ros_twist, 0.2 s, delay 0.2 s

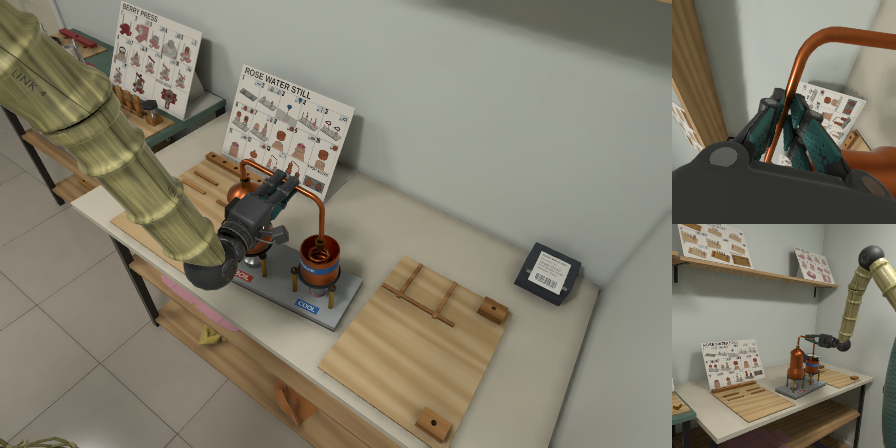R 762 -325 338, 100 1 0, 0 18 -98, 11. Base. Camera 217 -694 913, 63 29 -72, 46 -89 5

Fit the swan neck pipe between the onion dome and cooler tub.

twist: {linear: {x: 0.000, y: -0.001, z: -0.025}, angular: {x: 0.00, y: 0.00, z: 0.00}}
gripper: {position: 0.000}
cmd_vel: {linear: {x: 0.000, y: 0.000}, angular: {z: 0.00}}
